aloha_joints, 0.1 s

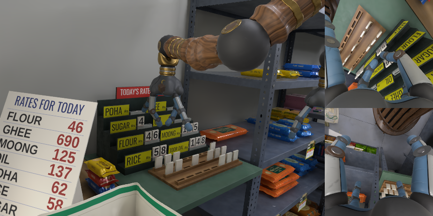R joints 26 45 -105 113 43 -97 1, 399 79 181, 0 0 -100, 0 100 0, 195, tips 0 -110 179, 109 0 179, 0 109 179, -109 0 179. L joints 90 47 -83 89 46 -94 -71, 534 645 185, 0 0 -100, -42 91 0, 16, tips 0 18 179, 144 0 159, 0 -18 179, -146 0 157. Torso joints 593. Base. Camera -397 847 436, 96 -20 -20, -19 -98 7
[1.569, 0.818, -1.446, 1.548, 0.810, -1.645, -1.243, 0.08, 0.000, 0.018, 0.179, 0.144, 0.000, 0.159, 0.000, -0.018, 0.179, -0.146, 0.000, 0.157, 0.446, 0.779, -1.824, 1.979, 0.754, -1.692, 0.016, 1.00, 0.000, -0.110, 0.179, 0.109, 0.000, 0.179, 0.000, 0.109, 0.179, -0.109, 0.000, 0.179, 0.593, 0.000, 0.000, 0.000]

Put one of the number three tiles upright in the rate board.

[1.627, 0.843, -1.541, 1.593, 0.849, -1.611, -1.560, 0.08, 0.000, 0.018, 0.178, 0.146, 0.000, 0.158, 0.000, -0.018, 0.179, -0.145, 0.000, 0.158, 0.446, 0.779, -1.824, 1.978, 0.754, -1.692, 0.016, 1.00, 0.000, -0.110, 0.179, 0.109, 0.000, 0.179, 0.000, 0.109, 0.179, -0.109, 0.000, 0.179, 0.593, 0.000, 0.000, 0.000]
